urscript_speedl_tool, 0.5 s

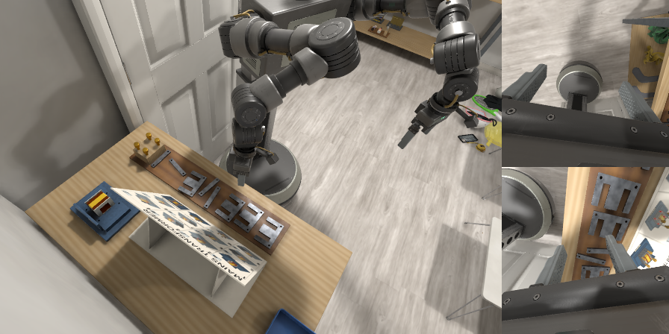R 26 741 488, 0 100 0, -19 0 -98, 60. L 559 621 572, 0 100 0, -84 0 -55, 110. Base. Camera 901, 5 82 57, 100 -7 0

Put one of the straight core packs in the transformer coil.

speedl(in_tool([-0.096, -0.035, 0.059, 0.00, 0.00, 1.91]), a=5) # right
rq_move(167) # right
speedl(in_tool([0.000, 0.000, 0.000, 0.00, 0.00, 0.00]), a=5) # left
rq_move(0) # left
set_base([0.000, 0.000, 0.000])
